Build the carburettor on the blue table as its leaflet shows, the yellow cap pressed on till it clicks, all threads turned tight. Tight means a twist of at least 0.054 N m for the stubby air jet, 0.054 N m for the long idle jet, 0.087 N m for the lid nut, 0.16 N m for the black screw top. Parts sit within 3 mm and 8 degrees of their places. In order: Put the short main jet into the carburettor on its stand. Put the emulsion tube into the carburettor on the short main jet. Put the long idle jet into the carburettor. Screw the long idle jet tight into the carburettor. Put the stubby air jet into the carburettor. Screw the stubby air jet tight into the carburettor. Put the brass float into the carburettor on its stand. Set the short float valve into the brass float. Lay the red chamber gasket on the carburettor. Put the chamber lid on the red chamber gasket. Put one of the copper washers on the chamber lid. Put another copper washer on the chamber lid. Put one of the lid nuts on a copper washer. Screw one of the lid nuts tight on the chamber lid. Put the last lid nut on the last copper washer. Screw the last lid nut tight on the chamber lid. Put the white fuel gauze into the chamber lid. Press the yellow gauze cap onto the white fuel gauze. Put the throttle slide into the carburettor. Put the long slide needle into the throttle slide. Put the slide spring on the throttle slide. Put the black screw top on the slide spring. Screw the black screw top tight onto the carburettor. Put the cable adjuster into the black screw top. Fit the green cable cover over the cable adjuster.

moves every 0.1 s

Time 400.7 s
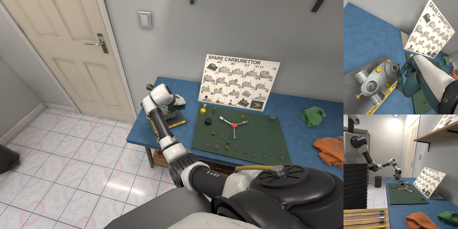C550 R507646385500600500558500581000t517536607i518557608m506543574r490540566l479539559e514619292 E474549

R500498500501469500500t500499500i500499500
R499499499500498500500t501502498i501497498m500500499r500500499l500500499
R499500498499530500500i501496497m500500497r500500498l500500498
R498500498499552500500t501503498r500500497l501500497
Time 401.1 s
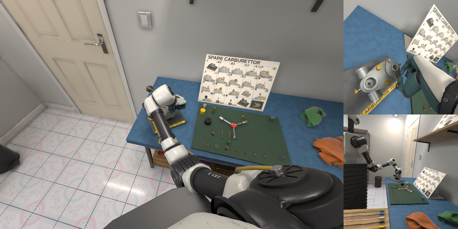C550 R507646385500600499566501575000t517536606i519556608m506543572r490540564l478539558e515620291 E474549

R497499498500560500500i500496498m500500497r500500497
R497499498500561500500t501504499m500500497l501501498
R497499498500559500500t501505498i501495498m500500497r500501498l500501498
R498499498500554499500t501504498r500500498
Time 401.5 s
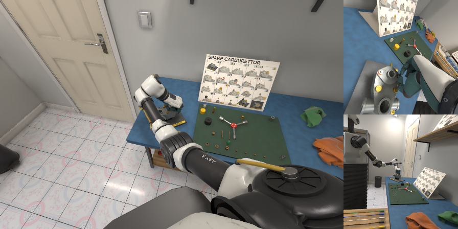C550 R506646384499600501600501502000t517536606i519556608m506543569r490540561l479540555e507606306 E474549

R499499498499536499500t500501499i500498499m500500501r500500499l500499500
R499499499499514500500t500499500i500501500m500500502r500499501l500499501
R500499499500485500500t500497500i500503500
R501499499500463500500r500500501
